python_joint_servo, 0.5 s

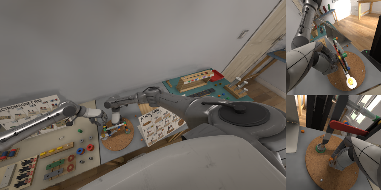R joints 52 10 -77 61 95 -76 -92, 477 16 52, -7 -12 -99, -84 54 -1, 2, tips 16 36 134, 17 63 136, 7 47 78, -11 44 69. L joints 47 54 -69 113 93 -53 -34, 467 130 214, -21 1 -98, 6 100 0, 11, tips 16 -37 134, 25 -64 136, 7 -64 135, -11 -65 131. Torso joints 946. Base. Head -24 52. Camera 125 -29 857, 56 -25 -79, -41 -91 0
right.servo_j([0.908, 0.183, -1.349, 1.071, 1.654, -1.331, -1.610])
right.gripper.move(0.002)
right.move_thumb(0.016, 0.036, 0.134)
right.move_index(0.017, 0.063, 0.136)
right.move_middle(0.007, 0.047, 0.078)
right.move_ring(-0.011, 0.044, 0.069)
left.servo_j([0.817, 0.939, -1.203, 1.974, 1.631, -0.928, -0.602])
left.gripper.move(0.011)
left.move_thumb(0.016, -0.037, 0.134)
left.move_index(0.025, -0.064, 0.136)
left.move_middle(0.007, -0.064, 0.135)
left.move_ring(-0.011, -0.065, 0.131)
torso.move(0.946)
base.move(0.000, 0.000, 0.000)
head.move(-0.420, 0.908)

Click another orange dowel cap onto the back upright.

right.servo_j([0.918, 0.204, -1.343, 1.119, 1.660, -1.343, -1.581])
right.gripper.move(0.000)
right.move_thumb(0.017, 0.047, 0.131)
right.move_index(0.019, 0.053, 0.133)
right.move_middle(0.007, 0.047, 0.072)
right.move_ring(-0.011, 0.044, 0.064)
left.servo_j([0.817, 0.940, -1.203, 1.975, 1.631, -0.928, -0.600])
left.move_thumb(0.017, -0.037, 0.134)
